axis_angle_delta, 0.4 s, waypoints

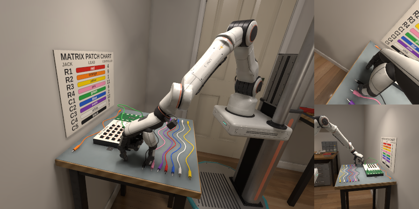R 646 416 21, -1 6 -100, 99 -11 -2, 45, tips 23 20 177, 21 110 177, 9 62 105, -14 57 94, -30 55 85. Base. Camera 587 861 413, 0 -94 -34, -100 -3 9

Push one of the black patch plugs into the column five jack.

position: 2.9 -0.3 -0.9; rotation: -0.21 -0.97 -0.07 0.9; gripper: 4.6; thumb: -0.1 0.1 0.0; index: 0.1 0.5 0.1; middle: 0.0 0.0 0.0; ring: 0.0 0.0 0.0; little: 0.0 0.0 0.0
base: 0.0 0.0 0.0
